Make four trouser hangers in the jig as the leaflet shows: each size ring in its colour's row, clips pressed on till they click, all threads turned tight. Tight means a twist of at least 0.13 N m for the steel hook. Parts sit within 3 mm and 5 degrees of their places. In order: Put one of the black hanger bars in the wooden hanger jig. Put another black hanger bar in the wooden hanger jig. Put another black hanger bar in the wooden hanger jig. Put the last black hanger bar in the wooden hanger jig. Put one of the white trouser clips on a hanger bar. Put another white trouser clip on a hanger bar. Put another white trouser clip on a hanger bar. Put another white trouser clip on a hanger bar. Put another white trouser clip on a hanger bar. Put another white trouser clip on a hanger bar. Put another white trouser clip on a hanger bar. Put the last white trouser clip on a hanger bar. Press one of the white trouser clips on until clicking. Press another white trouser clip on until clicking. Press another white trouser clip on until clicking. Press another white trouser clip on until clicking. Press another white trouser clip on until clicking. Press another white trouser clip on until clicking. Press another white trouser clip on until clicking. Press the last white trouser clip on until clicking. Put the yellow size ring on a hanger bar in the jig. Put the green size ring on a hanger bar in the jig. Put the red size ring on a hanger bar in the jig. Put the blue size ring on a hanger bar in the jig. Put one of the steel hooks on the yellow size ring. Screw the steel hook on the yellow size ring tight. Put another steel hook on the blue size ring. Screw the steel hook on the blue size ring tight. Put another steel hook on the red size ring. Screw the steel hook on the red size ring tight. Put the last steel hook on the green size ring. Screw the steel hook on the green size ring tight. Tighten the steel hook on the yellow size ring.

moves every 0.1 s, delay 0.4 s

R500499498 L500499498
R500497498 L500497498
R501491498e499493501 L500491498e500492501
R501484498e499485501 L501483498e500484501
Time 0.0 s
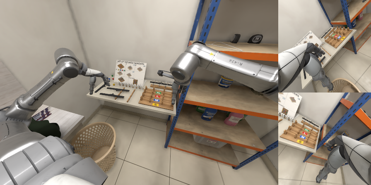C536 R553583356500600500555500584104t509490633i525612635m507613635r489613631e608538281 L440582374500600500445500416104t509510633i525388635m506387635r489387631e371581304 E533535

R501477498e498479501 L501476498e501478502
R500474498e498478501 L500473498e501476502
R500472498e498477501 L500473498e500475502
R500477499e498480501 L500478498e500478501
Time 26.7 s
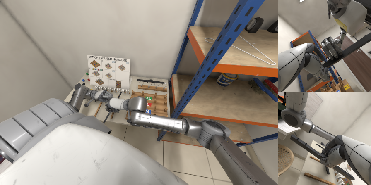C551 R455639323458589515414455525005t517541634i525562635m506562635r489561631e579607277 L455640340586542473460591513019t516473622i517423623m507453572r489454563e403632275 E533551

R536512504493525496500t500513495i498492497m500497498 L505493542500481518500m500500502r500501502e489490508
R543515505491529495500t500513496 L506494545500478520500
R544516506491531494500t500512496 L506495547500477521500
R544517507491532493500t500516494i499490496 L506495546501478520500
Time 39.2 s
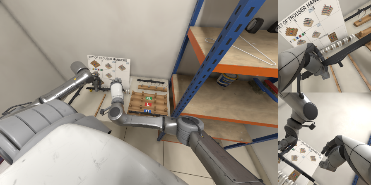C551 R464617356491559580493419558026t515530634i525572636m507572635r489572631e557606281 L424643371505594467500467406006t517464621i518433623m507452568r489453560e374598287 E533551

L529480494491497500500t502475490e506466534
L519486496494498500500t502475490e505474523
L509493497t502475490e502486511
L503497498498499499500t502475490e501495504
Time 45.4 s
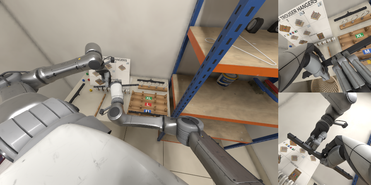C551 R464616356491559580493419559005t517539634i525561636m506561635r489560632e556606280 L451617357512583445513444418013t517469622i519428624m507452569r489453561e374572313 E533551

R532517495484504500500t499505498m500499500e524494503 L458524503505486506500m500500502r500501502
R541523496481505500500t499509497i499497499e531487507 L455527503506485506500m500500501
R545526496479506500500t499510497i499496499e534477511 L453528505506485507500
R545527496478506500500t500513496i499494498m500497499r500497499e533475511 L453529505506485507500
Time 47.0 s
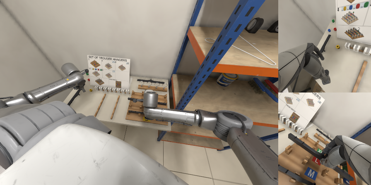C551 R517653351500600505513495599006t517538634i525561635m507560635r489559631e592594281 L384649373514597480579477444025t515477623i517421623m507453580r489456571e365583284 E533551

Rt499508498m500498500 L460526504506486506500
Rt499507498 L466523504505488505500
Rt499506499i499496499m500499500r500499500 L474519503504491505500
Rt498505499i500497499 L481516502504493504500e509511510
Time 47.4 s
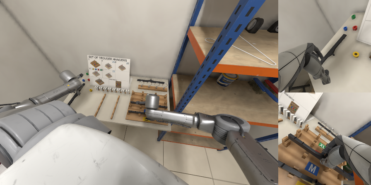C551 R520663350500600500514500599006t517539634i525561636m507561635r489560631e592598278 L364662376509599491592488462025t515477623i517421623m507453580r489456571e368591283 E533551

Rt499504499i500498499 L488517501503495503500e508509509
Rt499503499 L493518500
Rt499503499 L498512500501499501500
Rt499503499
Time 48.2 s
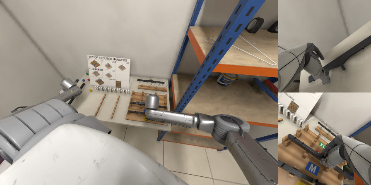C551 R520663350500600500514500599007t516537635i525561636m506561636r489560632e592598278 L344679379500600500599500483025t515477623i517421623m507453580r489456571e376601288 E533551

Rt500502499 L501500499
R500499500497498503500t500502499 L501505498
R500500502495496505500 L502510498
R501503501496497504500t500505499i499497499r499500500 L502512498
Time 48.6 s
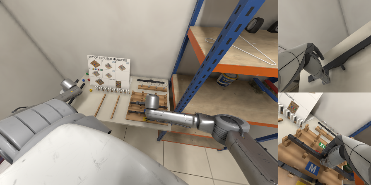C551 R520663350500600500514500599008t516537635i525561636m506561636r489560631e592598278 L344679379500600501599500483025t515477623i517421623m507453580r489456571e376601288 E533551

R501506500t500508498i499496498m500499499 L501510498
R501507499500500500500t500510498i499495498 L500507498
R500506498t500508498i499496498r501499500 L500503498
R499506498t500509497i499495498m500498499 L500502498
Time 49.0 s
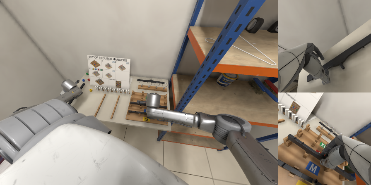C551 R520664351497600496511504599008t516537634i525561636m506561636r489559631e593597278 L345682378500600500599500483025t515477623i517421623m507453580r489456571e377603288 E533551

R499506499t500507498 Li500500501
R500505499t500507498i500496499r500498499
R500503499t500509497i499494498m500497499 Lt500499500
R500501499t500510497
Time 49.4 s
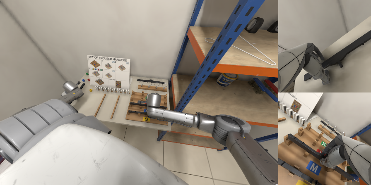C551 R520666351496600494510506599006t517538634i525561636m506561635r488560632e592598278 L344685379500600501599500483025t515478622i517421623m507453580r489456571e378604289 E533551

Rt500509497
Rt500509498i499495499m500498500
Rt500508498
Rt500508498
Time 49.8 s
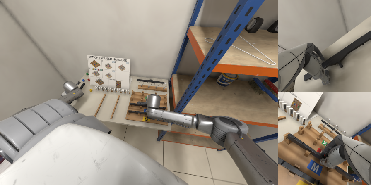C551 R519669351496600494510506599006t517538634i525561635m506561635r489560632e591600278 L344685379500600501599500483025t515478622i517422623m507453580r489456571e378604289 E533551

Rt499506498i500497498m500499499
Rt499504499i500498499r500499500 Lt500498500i500501501
Rt500502500i500499500m500499500r500499500 Lt501495500i501504501
R500500498500501500500t500501500i500500501m500500501r500501500
Rt500500499i500501500m500501500 Lt501495500i501504500
R500500499500500500500t500499500m500501500r500501500 Lt501496500i500505500
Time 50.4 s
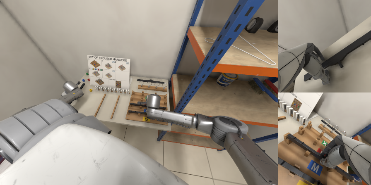C551 R519669351496600495510506599006t516538634i525561635m507561635r489560632e591600278 L344685379500600501599500483024t515478622i517422623m507453580r489456571e378604289 E533551

Ri499501500m500502500r500501500 Lt501496500
R500496499t499497500i499503500m500503500r500503500 L502502498499501499500t501496500i500504501
R500483499t499494500i500507500m500507500r500509500e503489506 L502502498499500499500t500496500i500504501
R499469498501500500500t499492499i500509499m500509499r500511500e507483508 Lt501496500
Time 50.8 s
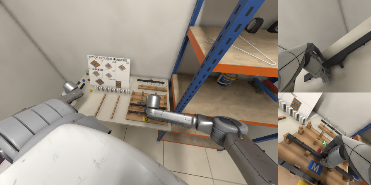C551 R519669351496600494511506599008t516537634i525562636m507562636r489561632e591600277 L344685379499600501599501483017t516472622i518425623m507453580r489456571e378604289 E533551

R495460493507501498500t499495500e507487505 Lt501496500i501504500
R490457487514503496500t500498500e502495502 L501502498500501499500t501496500i501504500
R482462479523505494500i501501500e493506499 L501502498500500499500t500501500i500500501
R475468472530506492500e480516499 Lt500491497i501509497m500500499r500500499
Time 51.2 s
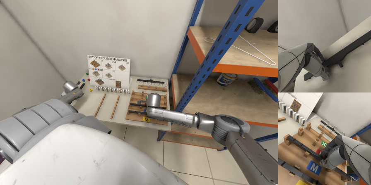C551 R520665351496600495511506599018t516532635i524567636m507567636r489567632e592598278 L344685379500600500599500483011t517467622i518429623m507453580r489456571e378604290 E533551

R472472469534507491500e469520500 Lt502481493i503518492m500500496r500500497
R472473470535508491500e461519503 L501502498500501500500t503474489i505524488
R473475471534507492500e457523498 L502501498500500500500t502476489m500500497r500500497
R475478473532507493500e457531489 L502499498t503475489i505524488m500500497r500500497
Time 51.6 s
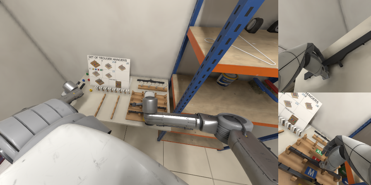C551 R514648346503598520516480597027t515529634i525572635m507572635r489573632e593596279 L344685379500600500599500483009t517466622i518430623m507453580r489456571e378604290 E533551

R480483478525505494500e465529485 L501486498t503475489m500500497r500500497
R486489484517504495500e475521487 L501471498t503475489m500500497r500500497
R493494491509502497500e485511492 L504459498500501499500t503475489m500500497r500499497
R498498496504501499500 L509456497499502499500t503475489m500500497r500499497
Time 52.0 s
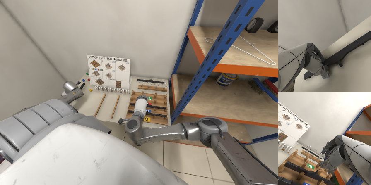C551 R504636335518575563520434573027t515529634i525572635m507572635r489573632e579605279 L344685379500600501599500483006t517463621i518431622m507453575r489456567e378605289 E533551

L518462495497505499500t503475489m500500497r500499497
L526471494496509498500t503475489m500499497r500499498
L532481493496511497500t503475488e491487494
R500499498 L536486492496512497500t503475488r500498499e493489496
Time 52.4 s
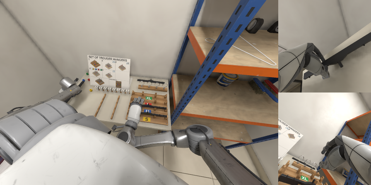C551 R500631331525559577519419556027t515529634i525572635m507572635r489573632e569614273 L346673378501600500598499483006t517464622i518432622m507453571r489456563e375600287 E533551

L541489490495514497500t503475488e495491497
L546490489494515496500t503475489e496492498
L550491489494516496500t503475489e497493501
L553491488494517496500t503475488e498493504
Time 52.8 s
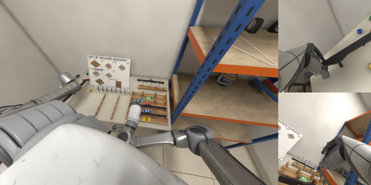C551 R499631331525558577519419555027t515529634i525572635m507572635r489573632e569614273 L357662376503600495595496470006t517464622i518432622m507452568r489455561e370593283 E533551

L554491488493518495500t503475488
L554490488493518495500t503475488
L554490488493518496500t503475488
L554490488493518495500t503475488
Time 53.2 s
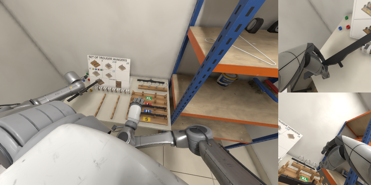C551 R499631331525558577519419555027t515529634i525572635m507572635r489573632e569614273 L377659371505599487586489450006t517464622i518432622m507452568r489453560e368589282 E533551

L554491488493517495500t503475488e503496518
L554490488494517495500t503474488e505496521
L554490488494518496500t503474488
L555490488493518496500t503475488
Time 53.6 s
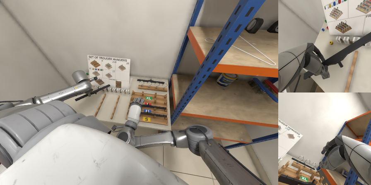C551 R499631331525559577519419555027t515529634i525572635m507572635r489573632e569614273 L400655366505597476570479431006t517464622i518432622m507452568r489453560e367587285 E533551

L554490488493517495500t503475488
L555490488493517495500t503475488
L555491488493518495500t503474488
L555490488494518495500t503474488
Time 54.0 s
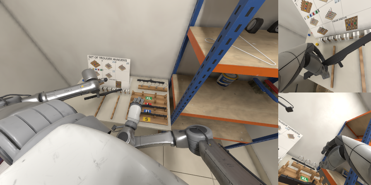C551 R499631331525558577519419555027t515529634i525572635m507572635r489573632e569614273 L422651361503594466549469418006t517464622i518431622m507452568r489453560e369586293 E533551

L555490488494517495500t503475488
L555490488493517496500t503475488
L555491487493518496500t503475488
L555490487494518495500t503474488e532505535
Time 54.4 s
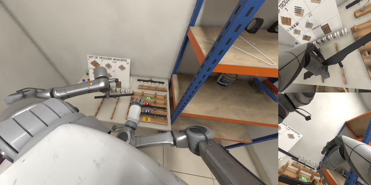C551 R499631331525559577519419555027t515529634i525572635m507572635r489573632e568614273 L445648356498590457525459412006t517464622i518431622m507452568r489453560e376589305 E533551

L554490488494517495500t503474488e532499536
L550491489494515496500t503474488e534502532
L540493491495512496500t503475488e529500525
L529494492496509497500t503475488e520494520
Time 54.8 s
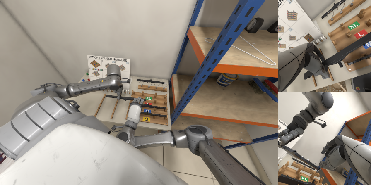C551 R499631331525559577519419555027t515529634i525572635m507572635r489573632e568614273 L467644351491586450500450413006t517464622i518432622m507452568r489453560e388595318 E533551

L520495494498507498500t503475488e514495514
L515496495499505498500t503474488
Lt503474488i505523488
Lt503474488
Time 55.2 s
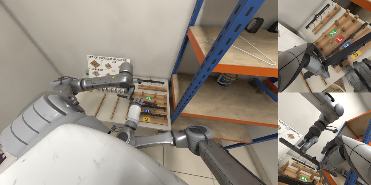C551 R499631331525559577519419555027t515529634i525572635m507572635r489573632e568614273 L485641347484583446480444420006t517464622i518431622m507452568r489453560e401595332 E533551

L501499499t503475488
Lt503475488
Lt503475488
Lt503474488
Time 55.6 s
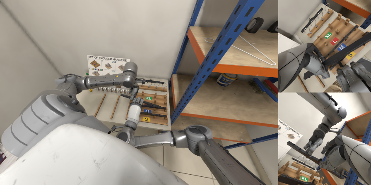C551 R499631331525559577519419555027t515529634i525572635m507572635r489573632e568614273 L491640346482582446474443422006t517464622i518431622m507452568r489453560e406595336 E533551

Lt503474488
Lt503474488
Lt503475488
R500500499 Lt503475488
Lt503474488
Lt503474488
Lt503474488
Lt503475488
R502502502501501500500 Lt503474488
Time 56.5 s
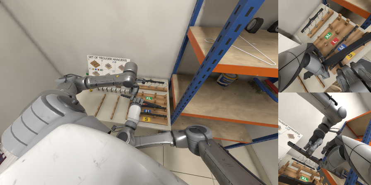C551 R499631331525559577519419555027t515529634i525572635m507572635r489573632e568614273 L491640346482582446474443422006t517464622i518431622m507452568r489453560e406595336 E533551

R504507509502502500500e498509492 Lt503474488
R506510513502503500500e498515486 Lt503474488
R506511513e499515486 Lt503474488
R506510512501500500500e500512487 Lt503474488
R506509511e501511487 Lt503474488
R504507508e500508490 Lt503474488
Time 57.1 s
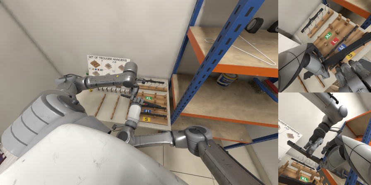C551 R499633333526557578520418554027t515529634i525572635m507572635r489573632e567616272 L491640346482582446475443422006t517464622i518431622m507452568r489453560e406595336 E533551

Lt503474488
Lt503474488
Lt503474488
Lt503474488
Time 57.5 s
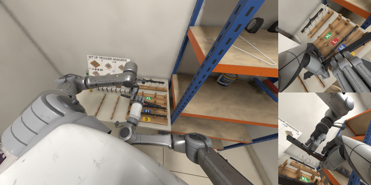C551 R502638339528557578520418553027t515529634i525572635m507572635r489573632e567622266 L491640346482582446474443422006t517464622i518431622m507452568r489453560e406595336 E533551

Lt503474488
Lt503474488
Rt501505500i500497500m500497500r500496500 Lt503474488
Rt501506500i500494500m500494500r500494500e498504496 Lt503474488
Rt501506500i500491500m500491500r500494500e497507493 Lt503474488
Rt501505500i500496500m500496500r500494500 Lt503474488i505523489
Rt501505500i500495500m500495500r500495500e498505493 Lt503474488
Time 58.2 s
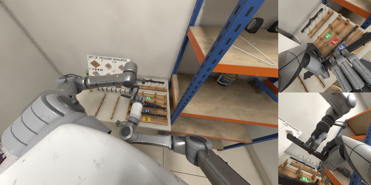C551 R502639340527557578520418553026t515529635i525572635m507572635r489573632e567623264 L491640346482582446475443422006t517464622i518431622m507452568r489453560e406595336 E533551

Rt500505499i499498500m500499500 Lt503474488
Rt501516494i498491497m500495498e496507492 Lt503475488i505523488
Rt503527488i497485493m499492496r500495500 Lt503475488
Rt503527488i498484493r500494498e498505494 Lt503475488
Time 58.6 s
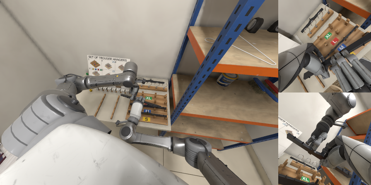C551 R502638340527557578520418553012t516537635i525564635m507565635r489565632e567624262 L491640346482582446475443422006t517463622i518431623m507452568r489453560e406595336 E533551

Rt503531485i498482492m499491496r500492497 Lt503475488
Rt504533484i497481492m500490496r500492497 L500499499t503475488
Rt503532484i496482492m500491496r500493497 Lt503475488
Rt503530486i497483493m500492497 Lt503475488
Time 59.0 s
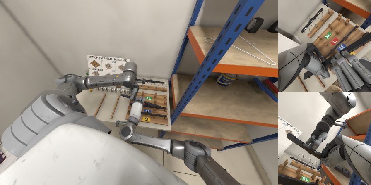C551 R502638340528557578520418553005t517541633i524562635m506562634r489562632e566627259 L491640346482582446474443422006t517463622i518431623m507452568r489453560e406595336 E533551

Rt502525488i500486494m500494497r500495498 Lt501487495i502513495
Rt501523490i500487495m500495498 L500500498499501499500t500500501i500501500
Rt501520492i499489496m500496498r501496498 Lt500501500i500499500
Rt500518493i498490496 L500499498500499500500
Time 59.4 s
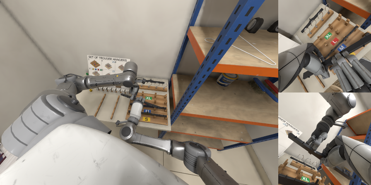C551 R502639340527557578520418553004t517541633i522561635m506561634r488560632e566628258 L491640346482582446474443422006t517463622i518431623m507452568r489453560e406595336 E533551

Rt500517493i498491496 Lt500500499
Rt500517494i499491497m500497499r500497499 L500499498500500500500t500501500i500499500
Rt500519492i499490496m500496498 L501493502t499505500i499495500m500500501
Rt501524490i498487495m500495498r500496498 L503483509t498512500i499490500m500501506r500502505e505488510
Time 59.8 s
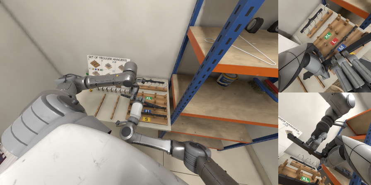C551 R502638340527557578520418553005t517540633i525561635m507561635r489561632e566628258 L491640346482582445473443423009t517465622i518430623m507452568r489453560e406595336 E533551

Rt501524490r500495498 L504475516502500500500i499490500e503473517
R501499499t501525489i498486494m499493497 L502473520504501499500i500496500m500500507r500501506e499470515
R504501503496499501500t501525489i498485494 L496474525509502497500m500500506r500501506e491475506
R509504511488498503500t501525489 L488478530514504494500i500502500m500500505r500501505
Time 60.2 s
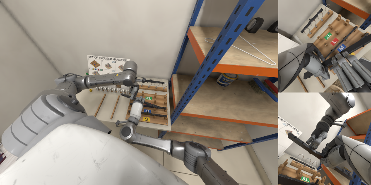C551 R502638340527557578520418553005t517540633i525561635m507561634r489561632e566628258 L491638347483582445474443422013t517468622i517426623m507452569r489453560e406594336 E533551

R516507521479496505500t501524490i498486494e517493506 L482481533519506492500m500500503r500501504
R522510529473494506500t501523491i498486495m500494498e526481518 L479482535521506490500m500500502e468491478
R525512533469493507500t500523491i498487495e527476523 L479483536521506490500
R526514535467493508500t500522491m500495498e521476521 L480484535521506491500
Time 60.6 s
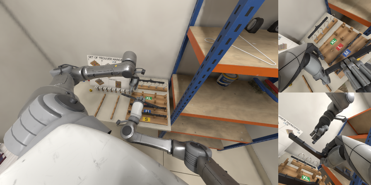C551 R503640341526561575521420557004t517541633i525561635m506561634r489560631e566627258 L490628358484587454470451418025t515477622i517420623m507453578r489456569e405583341 E533551

R525514534468493508500t500520492i498488495r500497499e513477521 L483486529518505493500
R523513531470494508500t499517494i499490496m500496498e507475523 L487490521513503495500
R519515526475495507500t499516494 L492494512508502497500
R515519521481496506500t499515495i499491497m500497499 L496497504504501498500
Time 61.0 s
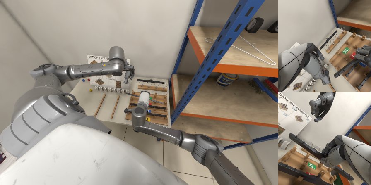C551 R512646354514588546521452585004t517540633i525561635m506561635r489560631e576621264 L482621375494598482458481411025t515478622i517421623m507453580r489456571e392577333 E533551

R510523513488497504500t499515495i498492497 L499499499
R505524504495499501500t499515494e495496505
R502519499t499515495e498497503
R501509498t499514495i499492497
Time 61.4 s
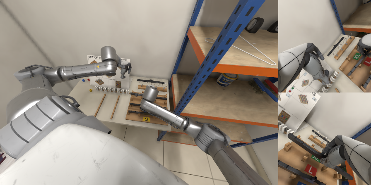C551 R520654365502600507516493599005t517540634i525561635m507561635r489560632e579612272 L478617384500600499453499412025t515478622i517421623m507453580r489456571e384574326 E533551

Rt499516494i499491496m500496498
Rt499516494
R501499499t499516494i499491497
Rt499519493i499489496m499496498r500496498
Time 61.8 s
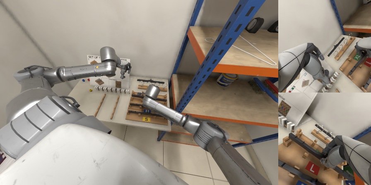C551 R522663367500600499514501599005t517540634i524562635m507561635r489560631e578609275 L478617384500600500453500412025t515478622i517421623m507453580r489456571e384575325 E533551

Rt499522491i498488495m499495497
R501499499500498501500t499521492
R501500499500495501500t499521492i498489496m500495498
R501502499500495501500t499523491i498487495
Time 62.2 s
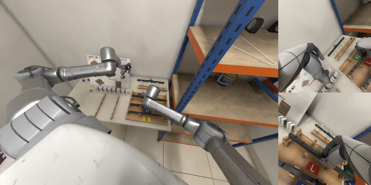C551 R522664367500600499514501599005t517540634i525562635m507561635r489560631e578609275 L478618384500600499453500412025t515478622i517421623m507453580r489456571e384575325 E533551

R500505499t499524490
R500506499t499523491
R500506499t499521492i498487495r500497499
R500506498t498520492i498488495
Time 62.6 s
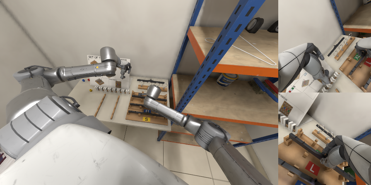C551 R522664367499600499510501600005t517540634i525562635m506561634r489560631e579609275 L478618384500600499453500412025t515478622i517421623m507453580r489456571e384575325 E533551

R501506498t498518493i499489496m500495498
R501505499t498517493m500496498
R500504499t498517494i499490496
R500502498t497516494
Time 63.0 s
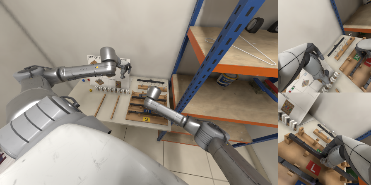C551 R522667367499600499509501600005t517541634i524562635m506561635r489560631e579610274 L478618384500600499453500412025t515478622i517421623m507453580r489456571e384575325 E533551

Rt498517494i498491497
Rt498519492i498490496
Rt498520492i498489496m500495498
Rt498520492
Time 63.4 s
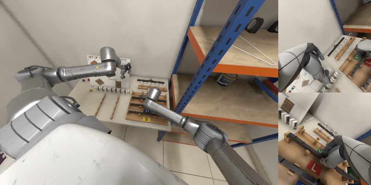C551 R522669368499600499509501600005t517540634i525561635m507561634r489560631e578611274 L478617384500600499453500412025t515478622i517421623m507453580r489456571e384575326 E533551

Rt498522491i498487495r500496498
Rt498523491
Rt499512496i499493498m500497499r500498499 L504502503500499500500
Rt500499500i500501500m499500500r500500501 L510506511500497500500
Rm500501500r500501500 L519512521500496500500
Ri500501500r500501500 L527518529500494500500
Rt500499500m500501500 L531521534501493500500
R500500498500501500500i500501500m500502500r500502500 L533521536501493500500
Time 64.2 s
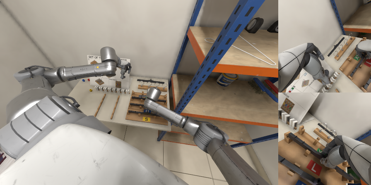C551 R522669368499600499509501600005t517540634i525561635m507561634r488560631e578611274 L478618385500600499453500412025t515478622i517421623m507453580r489456571e385575326 E533551

R500492498t499495500i500505500m500505500r500505500 L533521535501493500500
R500478498500499500500t499492500i500509500m500508500r500511500 L532522535501493500500
R500466496501498500500i500507500r500509500e512488506 L532522536501492500500
R501461491503498500500e517489503 L532522536501492500500
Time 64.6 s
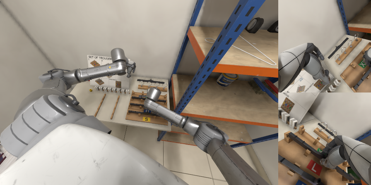C551 R522670367499600499509501600008t517538634i525563635m507562635r488561631e578611273 L488625396500600499461499408025t515478622i517421623m507453580r489456571e398587334 E533551

R503462482507496500500e524497493 L532522536502493500500
R505466471512493501500e533507480 L531522535502493500500
R506471461517491501500e538513469 L529524532502493500500
R507473454520489501500 L525528527502494500500
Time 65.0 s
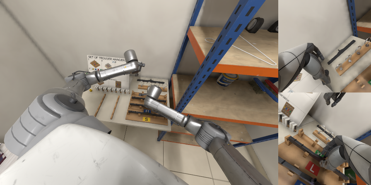C551 R522662367498600500508500600023t515531634i525571635m507570635r488571631e580609274 L502635413500600498471498404025t515478622i517421623m507453580r489456571e419596342 E533551

R507475452520489501500 L516535519502496500500
R506477454519489501500 L508543510
R504481461517491500500e526509462 L502549505
R503486471513493500500 L499551503
